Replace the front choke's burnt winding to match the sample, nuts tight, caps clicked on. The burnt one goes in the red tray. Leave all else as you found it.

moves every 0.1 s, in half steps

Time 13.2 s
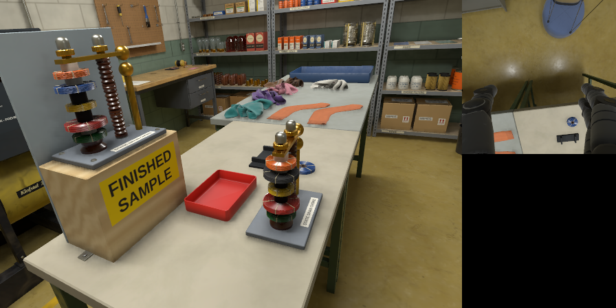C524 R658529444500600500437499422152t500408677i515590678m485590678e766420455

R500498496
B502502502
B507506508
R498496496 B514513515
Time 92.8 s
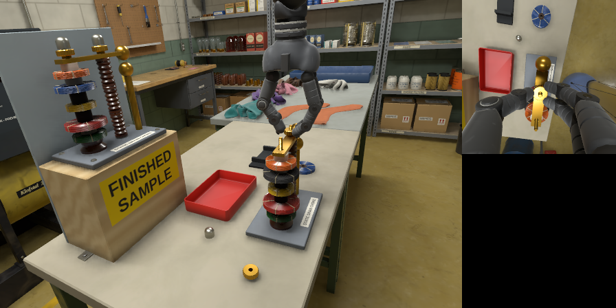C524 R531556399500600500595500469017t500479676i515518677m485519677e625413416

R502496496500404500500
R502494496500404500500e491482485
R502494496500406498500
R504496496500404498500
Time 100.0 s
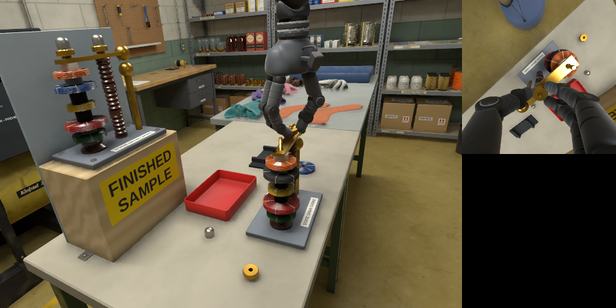C524 R532556398500600500408500461019t500478676i515519678m485520678e630430428

R500496498500404500500e495482488
R500496498500404500500
R500496498500404500500
R500496498500404500500
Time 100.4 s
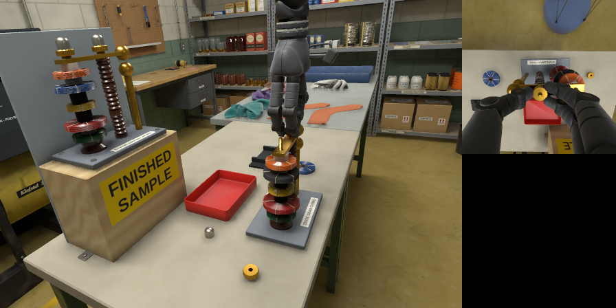C524 R532556399500600500456500410019t500478677i515519678m485520678e629425426

R498496498500404500500
R498496496500402500500
R500496496500404500500e493482486
R500496496500404500500
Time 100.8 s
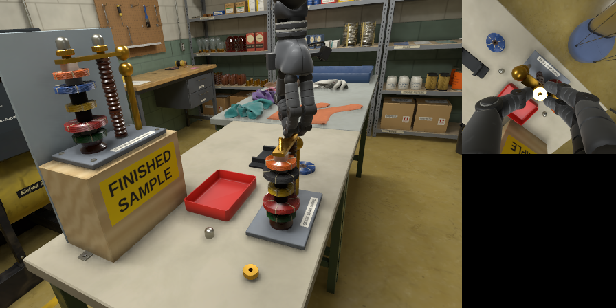C524 R532556399500600500528500404019t500478677i515519678m485520678e628421423

R500496494500406500500
R500496494500404500500
R500496494500404500500
R500496494500404500500e495484488
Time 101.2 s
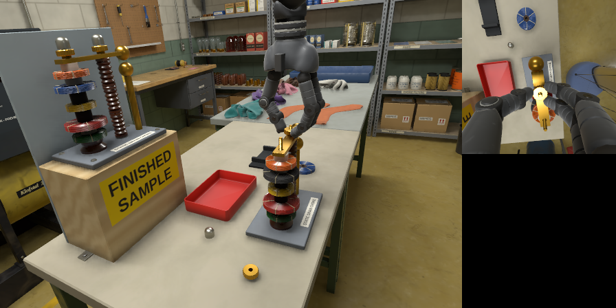C524 R531556399500600500584500446019t500478677i515519678m485520678e626417419

R502496494500404500500
R502496494500404500500
R502496494498404500500e497486488
R504496494498404500500
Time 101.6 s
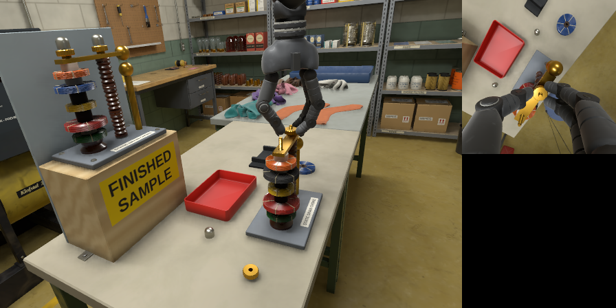C524 R531555398500600500599500516019t500478676i515519678m485520678e625412416

R504496494500404500500
R504496494500404500500
R504496494500404500500
R506496496500406500500e493484486
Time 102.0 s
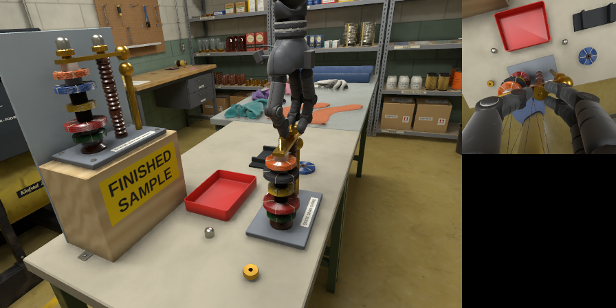C524 R531555398500600500563500577018t500479676i515519678m485520678e624409412

R506496496500406500500
R504496496500404500500
R504496498500404500500
R506496500500404500500
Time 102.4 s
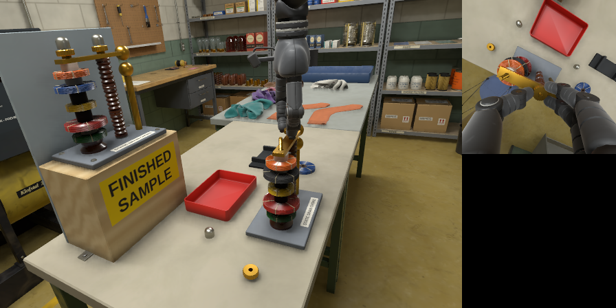C524 R531555398500600500497500600019t500479677i515519678m485520678e622404408

R504496500500414498500e503512512
R504496500500428498500e507522522
R504496500500454500500
R504496498500482500500
